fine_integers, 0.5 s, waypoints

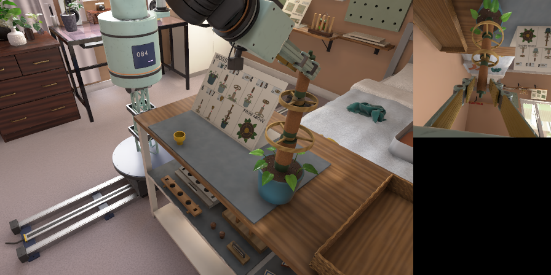R 1046 -35 461, 11 84 -54, -99 13 0, 46. Camera 1377 -596 698, -62 51 -60, 62 78 2
104642,-3497,46070,-14874,17034,8193,4554

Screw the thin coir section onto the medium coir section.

104719,-2166,46535,-18576,21216,3664,4554
